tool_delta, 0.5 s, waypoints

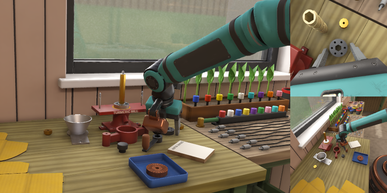R 96 356 1043, 17 90 41, 92 0 -38, 71. Camera 372, 2 23 97, 100 -7 0

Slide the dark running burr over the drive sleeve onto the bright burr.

R500500499500500500472
